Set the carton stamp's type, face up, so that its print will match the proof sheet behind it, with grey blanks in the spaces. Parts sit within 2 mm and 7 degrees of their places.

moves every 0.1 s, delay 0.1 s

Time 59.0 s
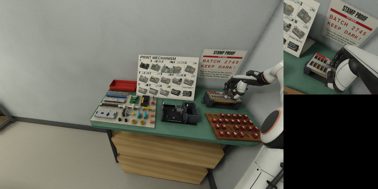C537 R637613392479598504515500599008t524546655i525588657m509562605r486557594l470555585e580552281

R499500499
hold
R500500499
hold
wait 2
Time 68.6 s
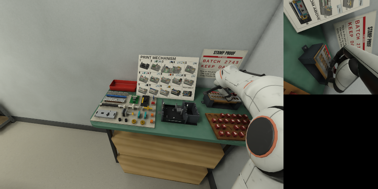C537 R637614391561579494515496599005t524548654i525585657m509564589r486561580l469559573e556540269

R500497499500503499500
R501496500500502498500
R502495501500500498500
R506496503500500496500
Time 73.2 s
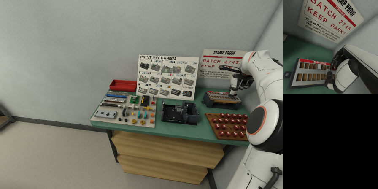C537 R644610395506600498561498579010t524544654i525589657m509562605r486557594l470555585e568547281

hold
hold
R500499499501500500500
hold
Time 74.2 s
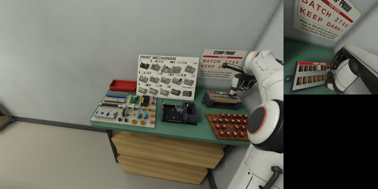C537 R644610395500600500566500575010t524544654i525589657m509562605r486557594l470555585e569547281

R500506498
R499504499
R499502499
hold
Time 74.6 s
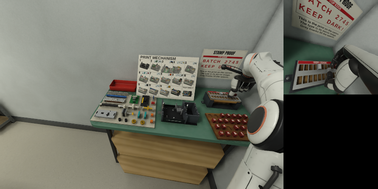C537 R644613394500600499567500574010t524544654i525589657m509562605r486557594l470555585e569547281

hold
Rt500503501i500497500
Rt500505501i500495500
Rt500504500i500495500
Rt500499500i500498500
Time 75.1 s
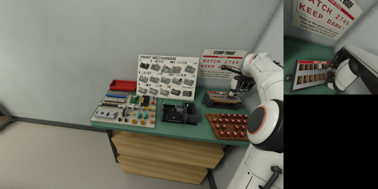C537 R644613394500600499567500574006t524547655i525587657m509562605r486557594l470555585e569547281

Rt500501498i500497498m500500499r500500499l500500499
Rt501504497i501496497m500500496r500500496l500500496
Rm500500495l501500496
R500497499t501505498i501495498m500500495r500500496l501501496
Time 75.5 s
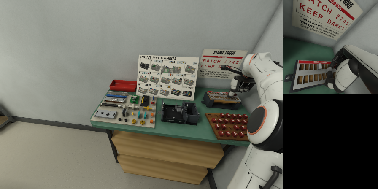C537 R644613394500600499567500574006t524546654i525586657m509562602r486557591l470555582e569547281

R499495499m500500495r500500496l501501496
R497493497499500502500m500500496r500500496
R495493496498500505500m500500496r500501496l500501497
R492495495496499509500m500500496r500501496l500501497
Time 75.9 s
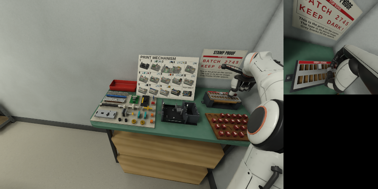C537 R643611394499600499567502574006t525546654i525586657m509562597r486557587l470556578e569547281

R490498493495499511500m500500496r499501496l500501497
R492501494495499510500m500501496r499501496l500501497
R494503496496499508500
R496503497m500502498r500502498l500501498
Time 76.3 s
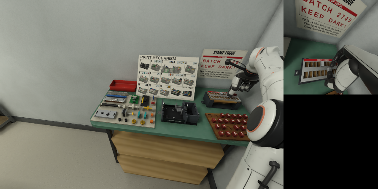C537 R639611391484598492565517574006t525546654i525586657m509562591r486558581l469558573e573550285

R497501498
R498499498500500501500
Rr499502499l500501500
hold
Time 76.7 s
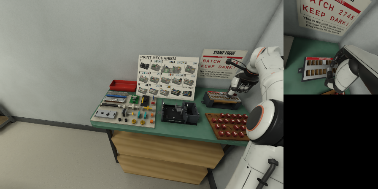C537 R638612391481598491564519574007t525546654i525586657m509564589r486560580l469559572e573550285

hold
hold
R500500500500499498500
R499500500501498496500
R499501499
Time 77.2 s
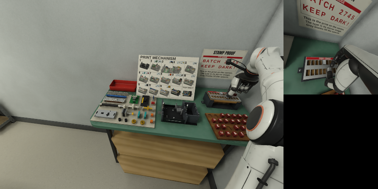C537 R638612391483598491563518575007t525546654i525586657m509564589r485561579l468560572e573550285

R499500499500500498500
hold
hold
hold
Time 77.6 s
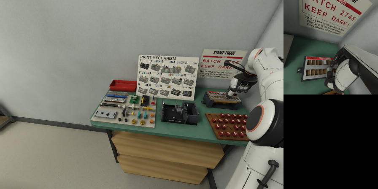C537 R638612391485599491564516575007t525546654i525586657m509564589r485561579l468560572e572550284

R500500499
R500501499500499501500
hold
R501500499
R501499500
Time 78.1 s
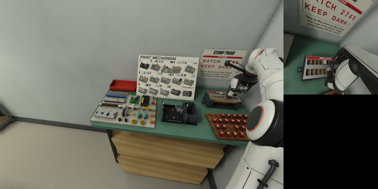C537 R638613391485598491563517576007t525546654i525586657m509564589r485561579l468560572e572550284

hold
hold
hold
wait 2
R500499500
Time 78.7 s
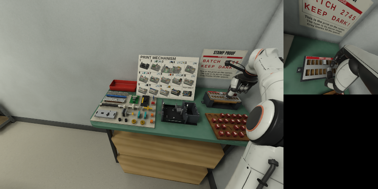C537 R638613391485598491563517576007t525546654i525586657m509564589r485561579l468560572e572550285

Rt500504499
hold
hold
R499499499501500499500
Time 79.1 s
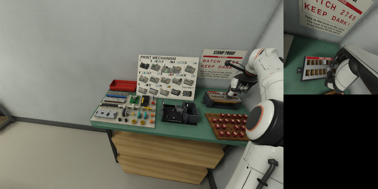C537 R638613391485598491563517576007t525546655i525585657m509564589r485561579l468560572e572550285

R499500499501500496500
R497501499502500493500
R497501499503500491500
R497501498503500492500
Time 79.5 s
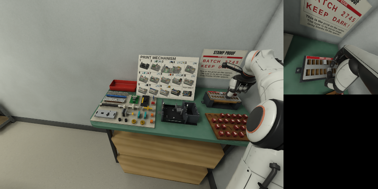C537 R638614391492599493564511576007t524545655i525585657m509564589r485561579l468560572e570548282

R498500499502500496500
Rt500506498
hold
hold
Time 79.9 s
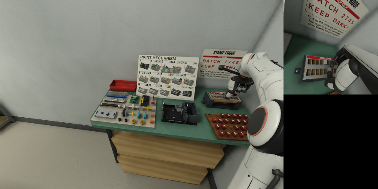C537 R638614392497600495564506576007t524545655i525585657m509564589r485561579l468560572e567546279

R500500498502501499500
R499501497504502497500
R498500498504502497500
R498499499
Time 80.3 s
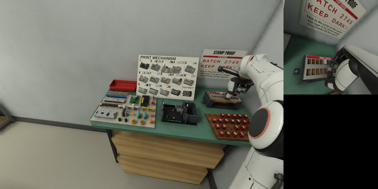C537 R638614391500600499566501575007t524546655i525585657m509564589r485561579l468560572e565544277

hold
hold
hold
Rt500503499i500498499
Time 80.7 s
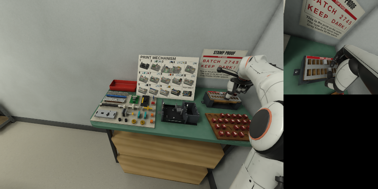C537 R638615391500600499566500575007t524546655i525585657m509564589r485561579l468560572e565544276

Rt500499500i500499500
Ri500501500
Rt500498500i500502500
Rt500497500i500504500m500500501r500500501l500500501
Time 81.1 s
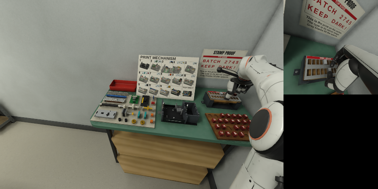C537 R638614391500600499566500575009t524545655i525586657m509564589r485561579l468560572e565544276

Rt500499500m500498507r500498506l501497504
Rm500499508r500498505l500498504
Rm500500509r500498509l501499505
R499495496500499500500m500500508l501499504
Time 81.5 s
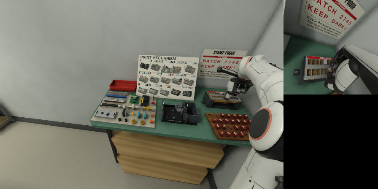C537 R638614391500600499566500575011t524544655i525589657m509563597r486559585l468558576e565544276

R496489491500498500500m500499507r500499507l501499503
R491487480501494499500m500500503r500500503l500500502
R485492465500489500500m500500502r500500502l500500502
R480498455500486500500r500500501l501500502
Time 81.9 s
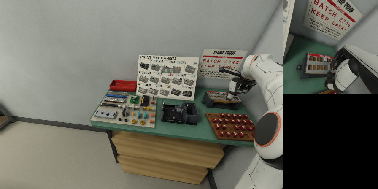C537 R634611382501600500559500581010t524544655i525589657m509562604r486558593l469557581e560540268

R478503452500485501500l501500502
R477507451500484501500l501500502
R478511450499484501500
R478513450499484501500l500499501
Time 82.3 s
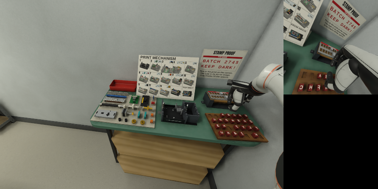C537 R624614362502600501538498593010t524544655i525589657m509562605r486557593l470557583e550536251

R478514451499485502500l500499501
R478516452499485502500
R480517455498485501500
R483516463498487501500
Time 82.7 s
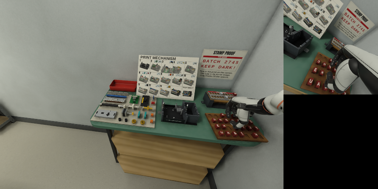C537 R615620344501600502519498598010t524544655i525589657m509562605r486557593l469556584e541536241

R488514473498491502500
R494510485498496502500
R498505494
hold
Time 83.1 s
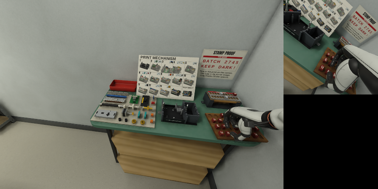C537 R611625334501600501508499600010t524544655i525589657m509562605r486557593l469556584e536537237

R500500500
hold
hold
R499503500500498500500
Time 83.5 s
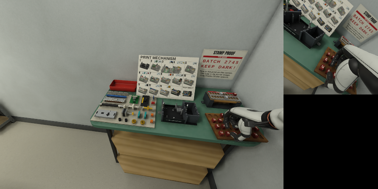C537 R611625334500600500508500600010t524544655i525589657m509562605r486557593l469556584e536537238

R499507500500497500500
R500508500
R500506500
hold
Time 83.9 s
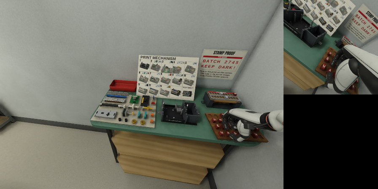C537 R610628334500600500505500600010t524544655i525589657m509562605r486557593l469556584e537537238

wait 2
Rt501506499i500495500
hold
Ri500495500
Rt500502500i501495500
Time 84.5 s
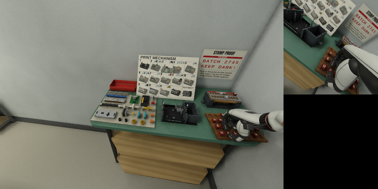C537 R610628334500600500505500600004t525548655i525585657m509562605r486557593l469556584e537537239

Rt500502500i501494500
Rt500502500i501494499
Rt500503500i500499499
Rt500504500
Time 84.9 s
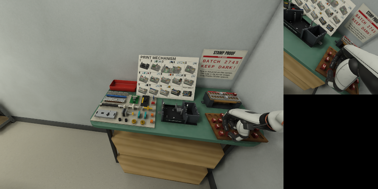C537 R610628335500600500505500600000t525551654i526580657m509562605r486557593l469556584e537537239

Rt500504500
Rt500504500
Rt500504500
hold
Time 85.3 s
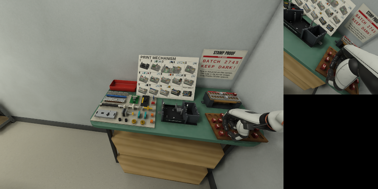C537 R610628334500600500505500600000t525555654i526581657m509562605r486557593l469556584e537537239

Rt500499501
Rt500500499i500497499m500500499r500500499
Rt500502499i500495498m500499495r500500496l501501496
hold
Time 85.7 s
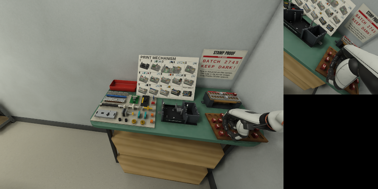C537 R610628334500600500505500600000t525557654i526581657m509562605r486557593l469556584e537537239

R500496500i501496498m500500495r500500496l501501496
R501488501m500500495r500500496l501501497
R504476506t500502499m500500496r500501496l501501497
R509464514i500498499m500500496r500501496l500501497
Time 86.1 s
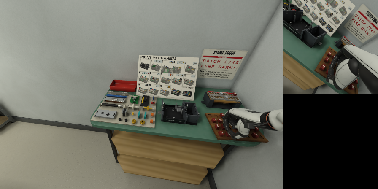C537 R610626335500600500505500600000t525559653i527577655m509562598r486557588l470557579e537537238

R514462523499501500500m500500496r500501496l500501497
R511476518m500500496r500501496l500501497
R504493507m500501496r500501496l500501497
R499501497r500501497
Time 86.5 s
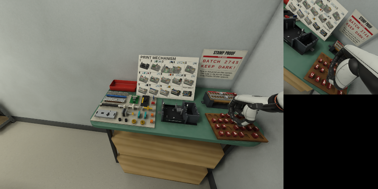C537 R615612342500600499506501600000t525559653i526577655m510562592r486559582l469559574e542536242

Rm500502498r499502498
Rl500500499
Rm500501499
Rr500501499
R499502499r500501500
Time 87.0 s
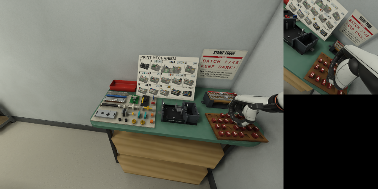C537 R615613341500600499506501600000t525559653i526577655m510564589r485560580l469559572e541536241

R497507496t500497500i500502500m500498504r500499502l501498503
R495514492t500490502i499507501m499499506r500498505l501498504
R493522487500501500500t500487502i499510501m499499514r500498509l501498507
R492526485r500498507
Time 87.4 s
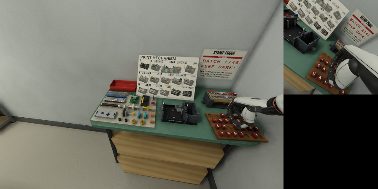C537 R614616340500600499506501600000t524555653i526580656m509562593r486559582l469557575e540536240

R493521488501501500500r500499503
R495514491m500500503r500500503l500500502
R498506495r500500503l500500502
R499502499r500500503l501500502
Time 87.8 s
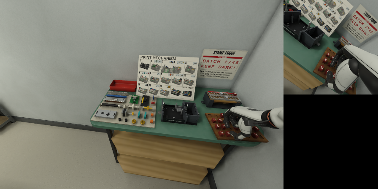C537 R611625335500600500508500600008t524546655i525588657m509562604r486558589l469556580e536537238

Rr500500503l501500502
Rr500499502l501500502
hold
Rl500499501
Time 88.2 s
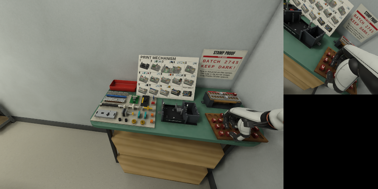C537 R610626334500600500507500600008t524546655i525588657m509562605r486557594l470556584e536537238

Rl500499501
hold
R500501499
R500503499499500500500
R500506499
R500506499
R500505499
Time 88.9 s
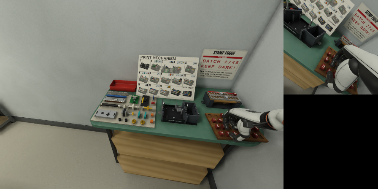C537 R610627334500600499507501600008t524546655i525588657m509562605r486557594l469555584e537537238

hold
hold
hold
Rt500504500i500496500
Rt500505500i500495500
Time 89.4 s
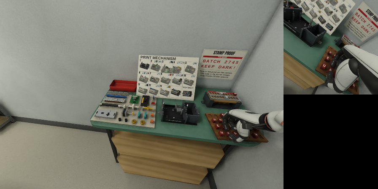C537 R610629334500600499507501600008t524546655i525588657m509562605r486557594l469555584e537537238

Ri500495500
R500500500t500499499i500499499
Rt500501498i500497498m500500499r500500499l501500499
Rt501504497i501495497m500500495r500500496l501501496
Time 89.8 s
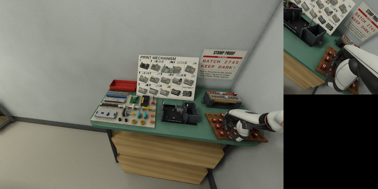C537 R610629334500600499507501600003t524548655i525585657m509562605r486557594l469555584e537537238

Ri501496498
Rm500500495r500500496l501501496
Rm500500496r500500496l501501497
Rm500500496r500501496l501501497
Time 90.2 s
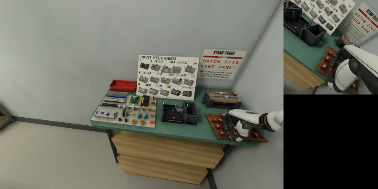C537 R610629334500600499507501600004t525548654i526585656m509562600r486557589l470556580e537537238

Rm500500496r500501496l500501497
R500497500m500500496r500501496l500501497
R500489501m500500496r500501496l500501497
R502479504m500501496r499501496l500501497
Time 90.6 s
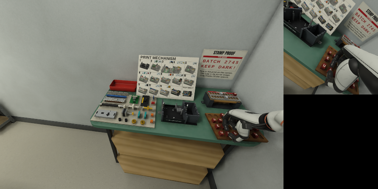C537 R610628334500600499507501600004t525548654i526585656m509562594r486558584l470558576e537537238

R508468512
R513462521500501500500m500502498r499502498
R519462530
R522466537500501501500
